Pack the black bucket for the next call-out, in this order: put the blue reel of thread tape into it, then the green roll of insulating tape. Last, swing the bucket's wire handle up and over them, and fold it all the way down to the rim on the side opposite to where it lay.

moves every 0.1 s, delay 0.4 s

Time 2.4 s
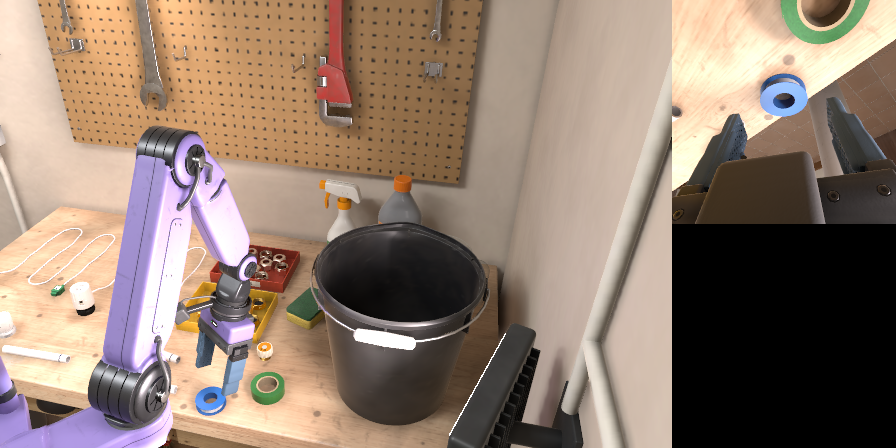C531 R449686425477595479567500425076e451571409

R495518496
R495520496
R495518496
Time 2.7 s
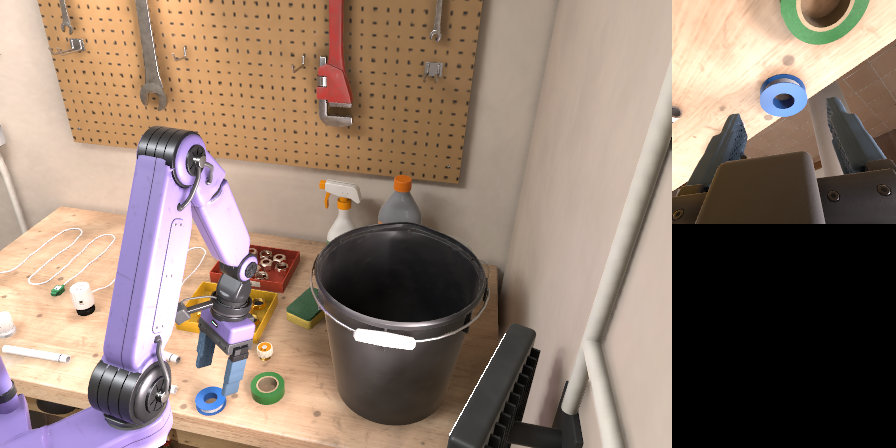C531 R449686425477595480567500425076e451571409

R496514496
R498509498
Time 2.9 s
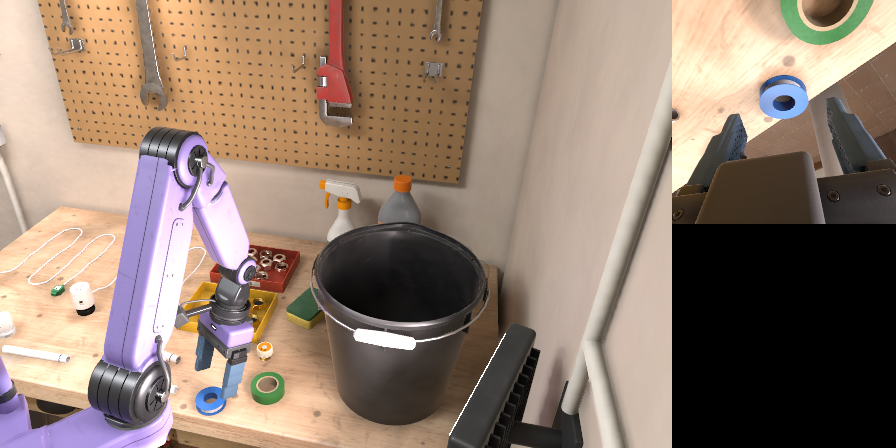C531 R448690424477595479567500425076e452574412

hold
R500500500
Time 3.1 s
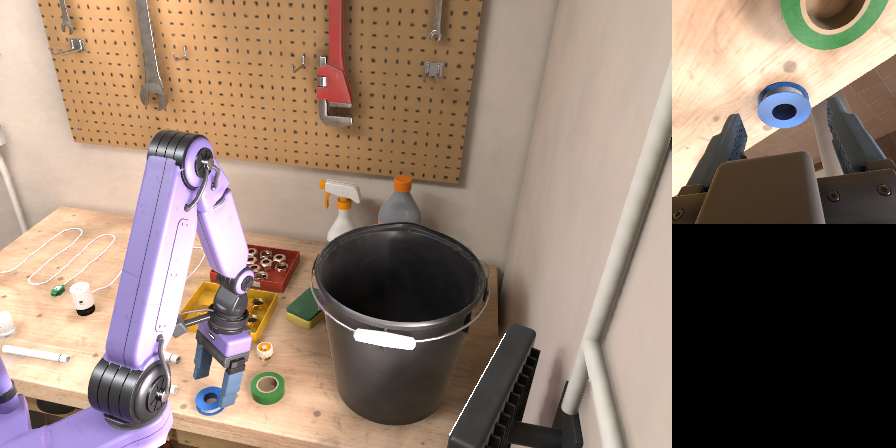C531 R447694423477595479567500425076e453576416

R500500500500500500460
R500500500500500500460
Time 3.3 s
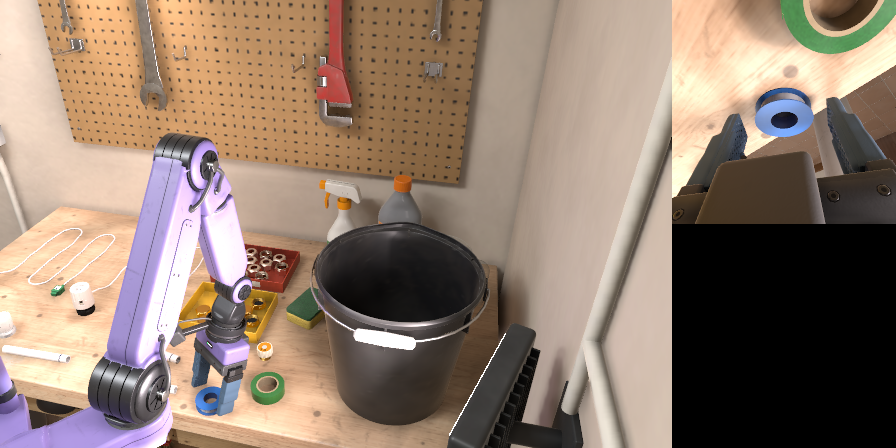C531 R446697422477595479567500425076e453578418

R500500500500500500460
hold
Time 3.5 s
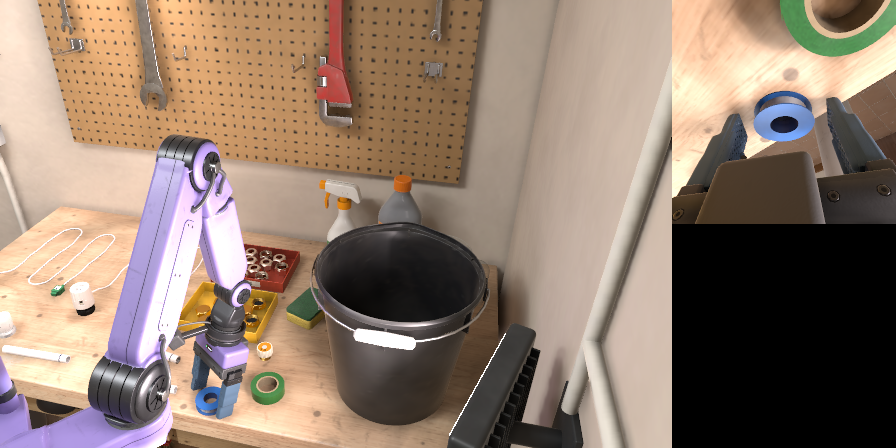C531 R446697422477595479567500425076e453578418

hold
R500500500500500500460
R500497500500500500490
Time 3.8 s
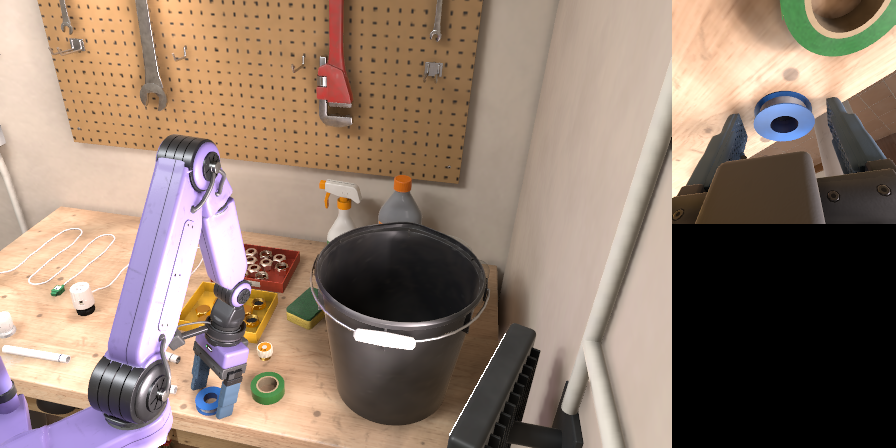C531 R446697422477595479567500425076e453578418

R500485500500500500490
R501471500500500500490
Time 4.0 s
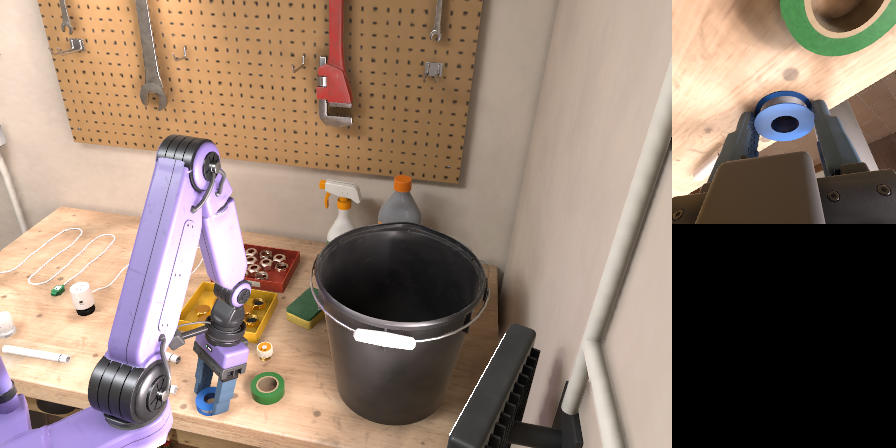C531 R446697422477595479567500425052e453578418

R504461501
R508454501500501500500
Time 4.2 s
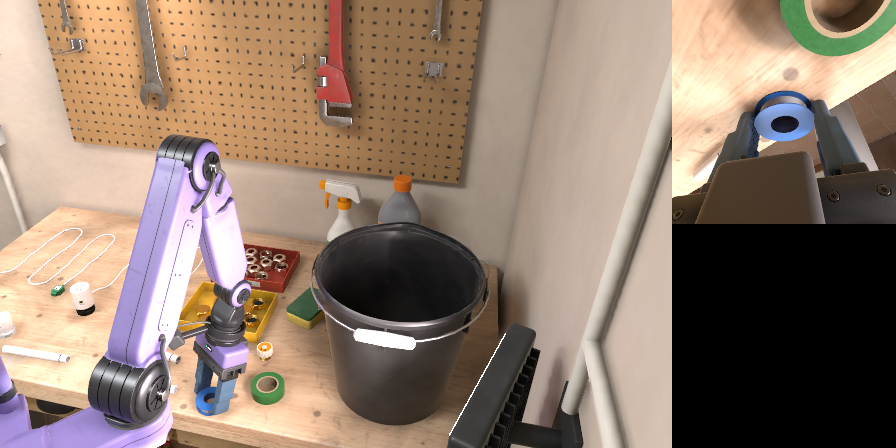C531 R446697422477595479567500425052e453577417

R512452502
R516453502499501501500
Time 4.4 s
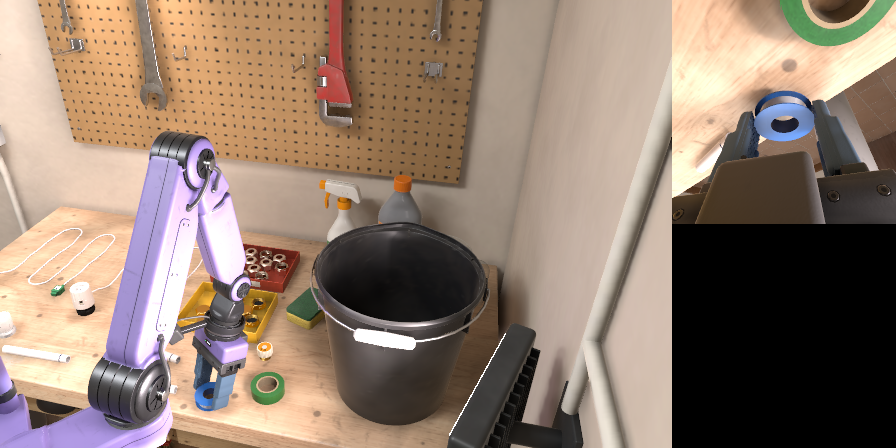C531 R446690422477595480567500425052e451573412

R520454502499501501500
R523455503500501500500
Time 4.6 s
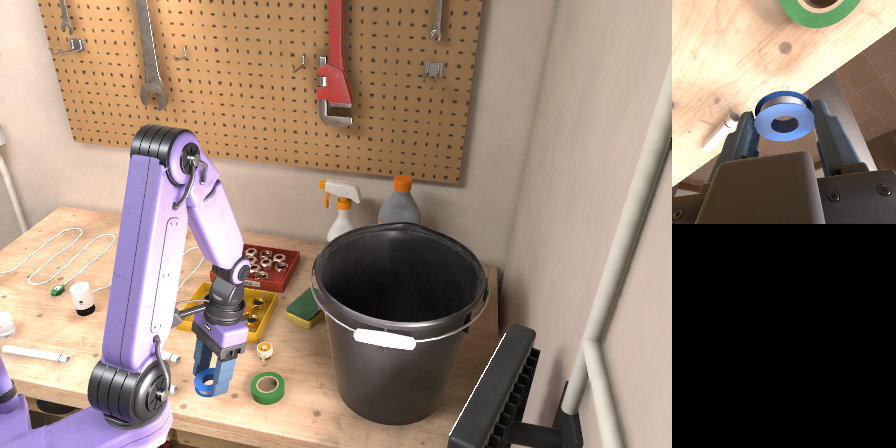C531 R448680423477595480566500425052e449568402

R525456504500501500500
R527457504499501500500
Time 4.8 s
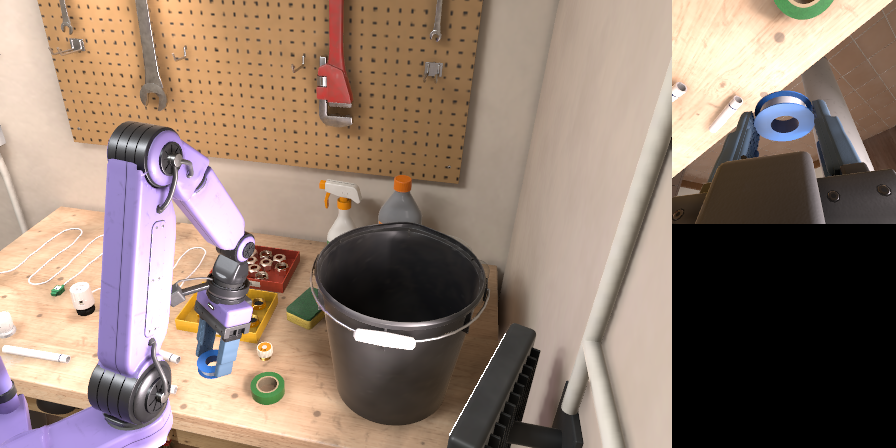C531 R451670423477595480566500425052e447564394

R529458504
R530459504500501500500
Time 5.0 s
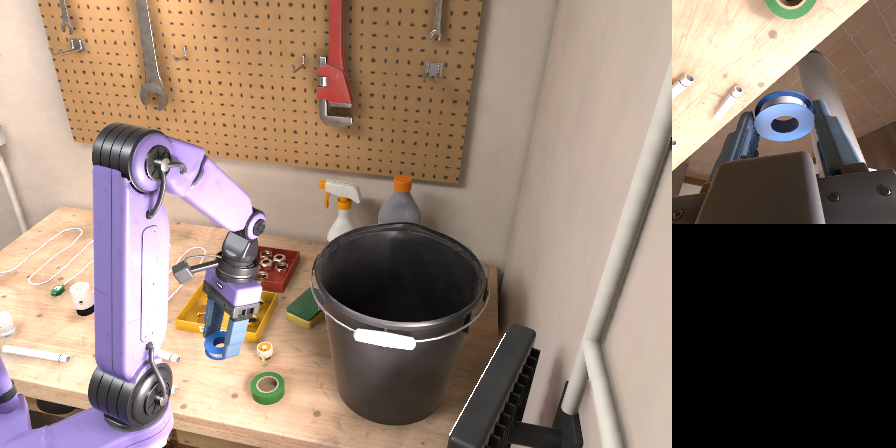C531 R456660424476595480565500424052e446563388

R531460504
R533462505499501501500
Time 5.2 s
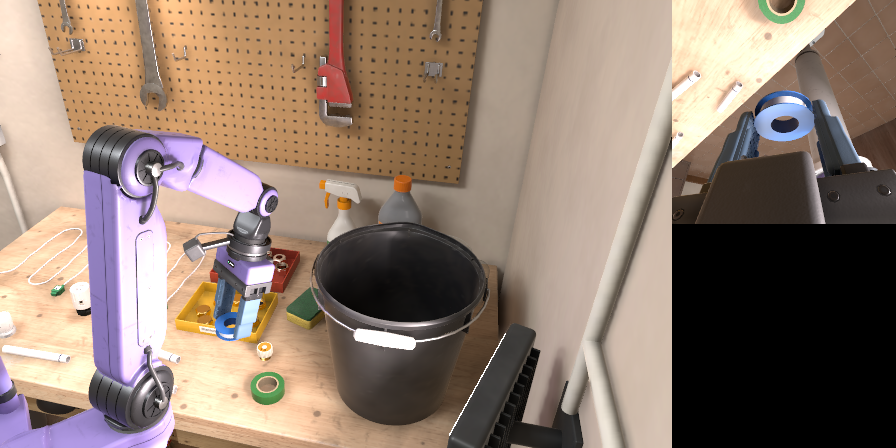C531 R462650425476595480564500424052e446562385

R536465505499501501500
R540470506500501500500
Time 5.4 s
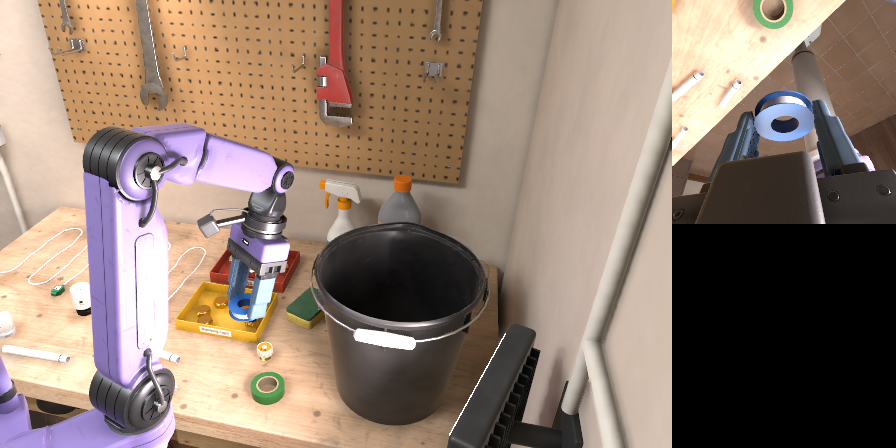C531 R469641426476595480564500423052e447562384

R544479506500501500500
R548489506500501500500
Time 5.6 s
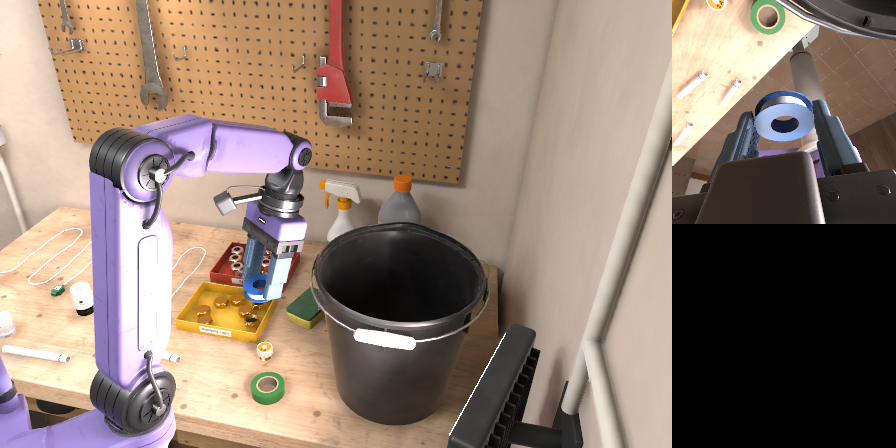C531 R476632427475595480563500423052e450563385

R549501506500502500500
R547511505
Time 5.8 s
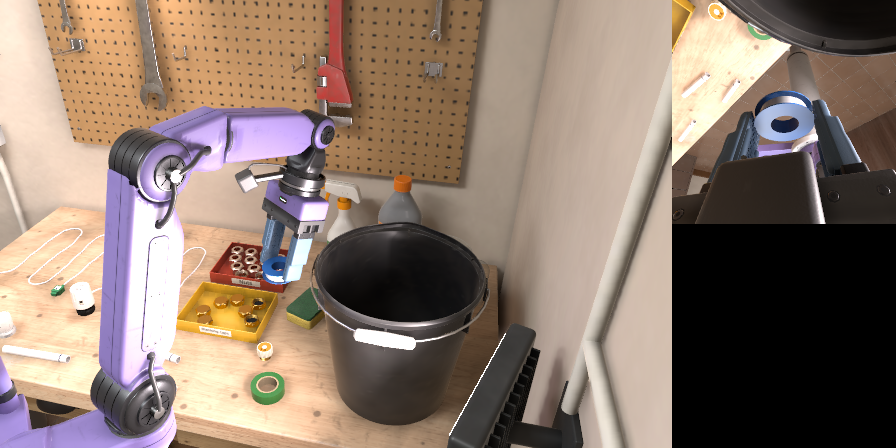C531 R484625428475595480563500422052e454565388

R536518503
R525520502500501499500
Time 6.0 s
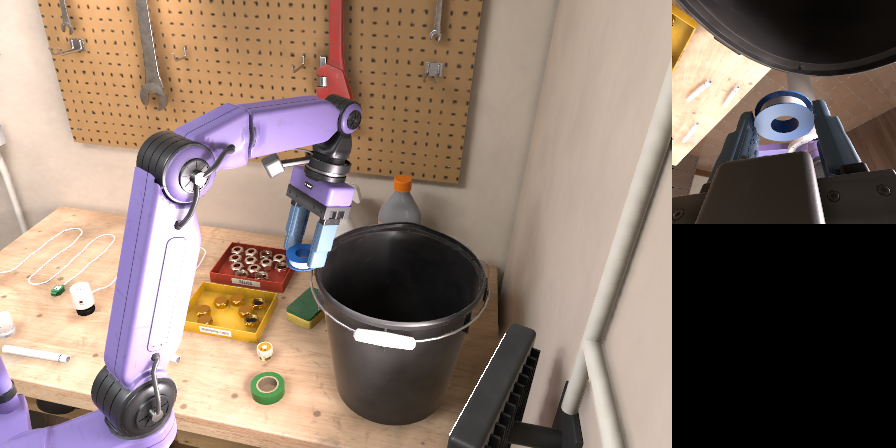C531 R495622429475595480562500422052e461568392

R513512501
hold
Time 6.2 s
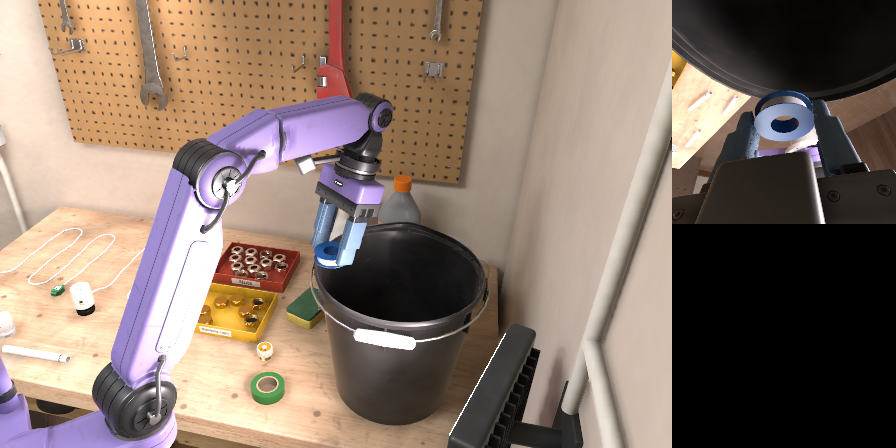C531 R505624430474595480561500421052e470573396

R500500500
hold
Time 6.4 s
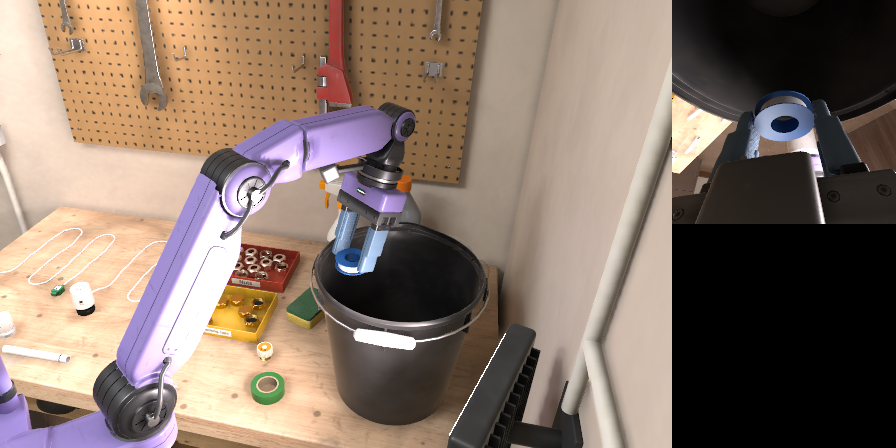C531 R511629430474595480560500420052e474576398

R500503500
R504514500
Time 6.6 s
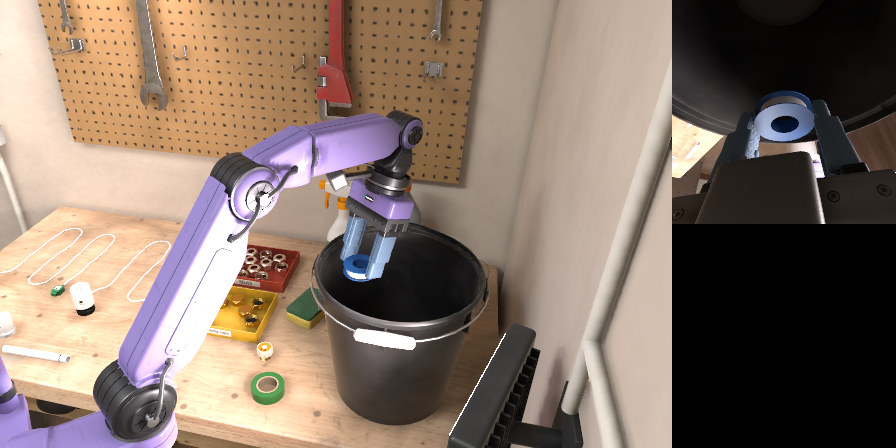C531 R512630430475595481560500420052e475576398

R508527499
R510538498500501500500
R512544497
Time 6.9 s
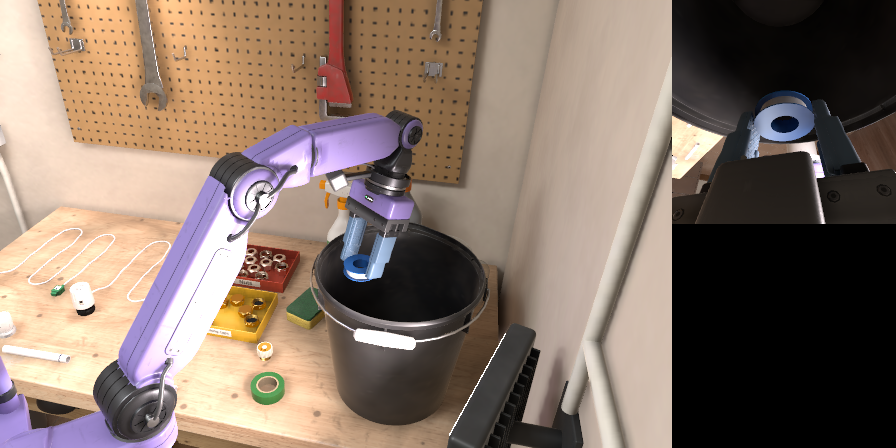C531 R512630430475595481560500420052e474576398

R513546497501501500500
R512547497501502500500
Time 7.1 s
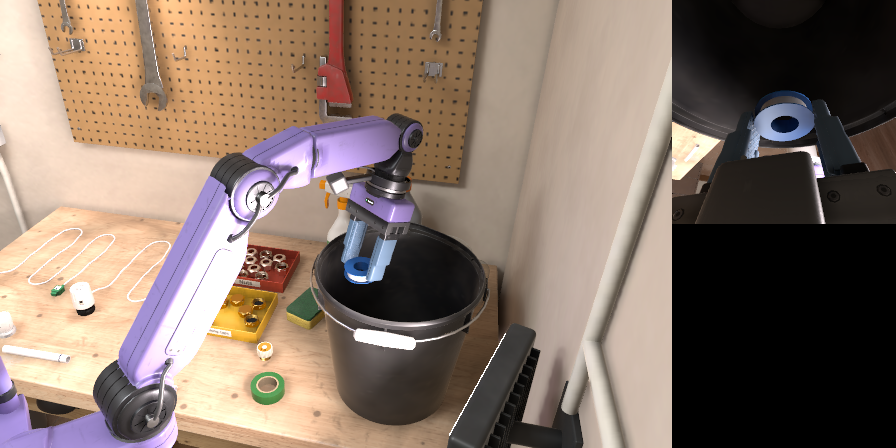C531 R513634430475595480560500420052e476577398

R511547498
R511547498500501499500
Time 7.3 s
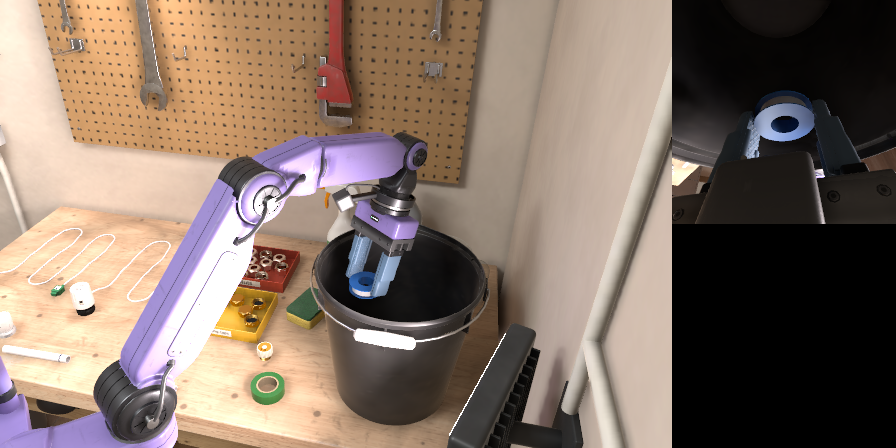C531 R516643430474595481560500420052e479580399

R510548497500501499500
R508547497
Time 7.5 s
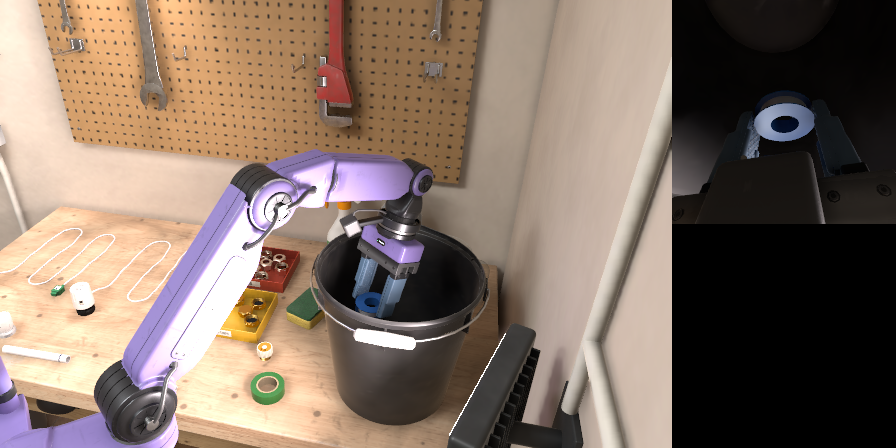C531 R518654429474595481559500419052e482583400

R506543498501501499500
R504538499
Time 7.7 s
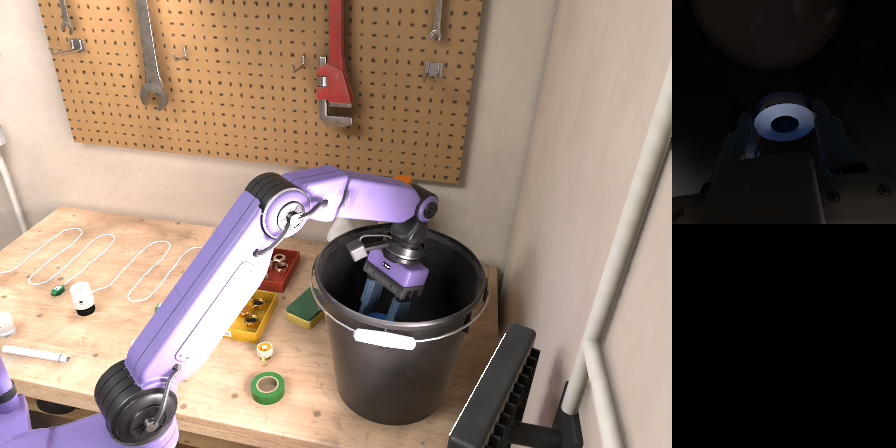C531 R521664429474595482558500419052e486587402

R502530500
R501523500
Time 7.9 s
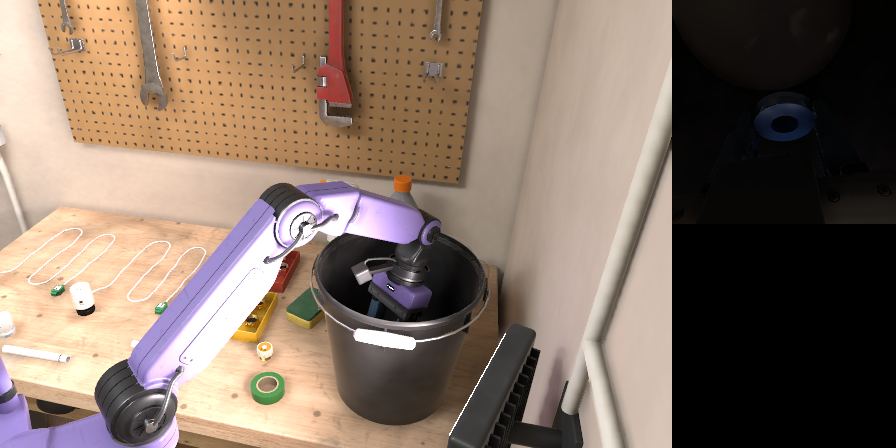C531 R523675428474595482557500418052e489592403

R501518500
R500514500500500500514
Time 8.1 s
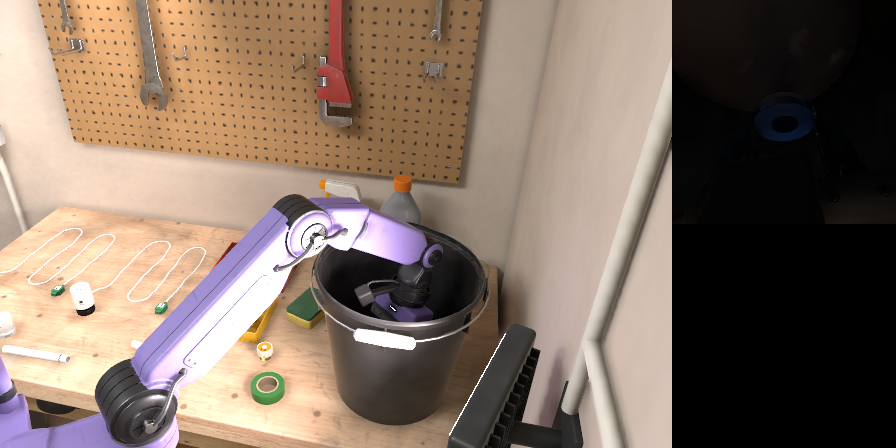C531 R524685428475595482557500418052e492596404

R500507501
hold
